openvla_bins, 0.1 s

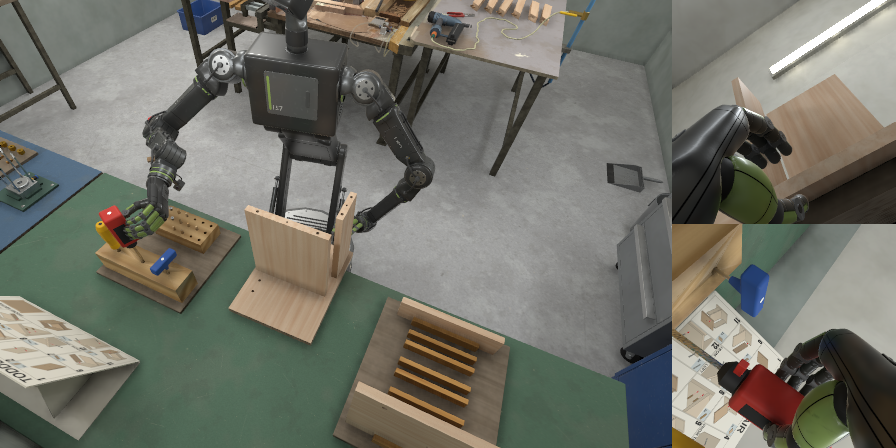R -515 9 931, -72 61 -32, 69 65 -30, 38, tips 11 17 124, 21 71 126, 4 69 125, -13 67 122, -27 66 109. L -1 43 1227, -54 64 -55, -4 64 77, 42, tips 15 -18 124, 21 -75 125, 4 -75 125, -13 -76 121, -28 -78 110. Base. Camera 1778, 6 -64 -77

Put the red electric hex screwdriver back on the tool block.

128 128 128 128 128 128 60 128 128 128 128 128 128 128 128 128 128 128 128 128 128 128 128 128 128 128 128 128 110 128 128 128 128 128 128 128 128 128 128 128 128 128 128 128 128 128 128
